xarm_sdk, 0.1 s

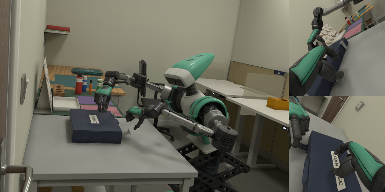R 658 49 119, 8 19 -98, 47 86 20, 44, tips 15 17 124, 24 76 125, 6 77 125, -10 40 66, -21 39 60. L 514 131 76, 21 -42 -88, -41 78 -47, 44, tips 15 -17 124, 23 -76 125, 6 -76 125, -10 -40 66, -21 -39 60. Base. Camera 916 1696 541, -27 -94 -19, -96 25 12
right.set_servo_cartesian([658.1, 48.8, 119.2, 168.3, -1.1, 151.3])
right.set_gripper_position(392)
right.move_thumb(14.8, 17.3, 124.0)
right.move_index(23.7, 76.4, 125.3)
right.move_middle(6.5, 76.8, 125.1)
right.move_ring(-10.2, 39.9, 66.1)
right.move_little(-21.1, 38.7, 59.8)
left.set_servo_cartesian([514.1, 131.0, 75.9, -152.0, -0.1, -152.5])
left.set_gripper_position(386)
left.move_thumb(15.1, -17.3, 124.4)
left.move_index(23.4, -75.9, 125.3)
left.move_middle(6.2, -75.9, 125.3)
left.move_ring(-9.9, -40.2, 66.1)
left.move_little(-21.5, -39.2, 59.7)
base.move(0.0, 0.0, 0.0)

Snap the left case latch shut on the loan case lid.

right.set_servo_cartesian([667.3, 103.1, 115.3, 174.7, -1.0, 150.7])
right.set_gripper_position(395)
right.move_thumb(14.6, 17.8, 124.1)
right.move_index(23.6, 75.9, 125.1)
right.move_ring(-10.2, 39.9, 66.0)
right.move_little(-20.8, 38.6, 59.9)
left.set_servo_cartesian([513.6, 131.1, 75.0, -152.0, -0.2, -152.5])
left.set_gripper_position(391)
left.move_thumb(15.0, -16.9, 124.0)
left.move_index(23.3, -76.0, 125.3)
left.move_ring(-9.9, -40.3, 66.1)
left.move_little(-21.2, -39.1, 60.3)
base.move(0.1, 0.1, 0.0)
